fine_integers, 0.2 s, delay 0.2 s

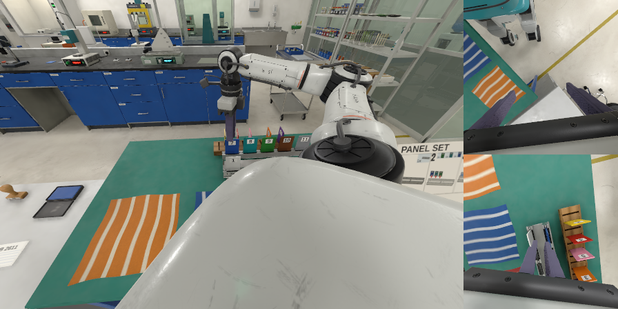R 354 -528 182, 0 1 -100, 19 -98 -1, 18. L 405 173 338, 0 0 -100, 0 100 0, 128. Base. Head -62 42. Camera 109 -74 550, 35 -66 -67, -88 -47 0
35438,-52810,18167,-31169,-3013,14,1789,40546,17266,33784,-30,31408,-17,12800,0,0,0,-10824,7313

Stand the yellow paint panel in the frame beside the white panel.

37606,-55346,18171,-31307,1673,-21,1789,40565,17281,33770,-30,31412,-15,12800,-4,0,-1,-10814,7313
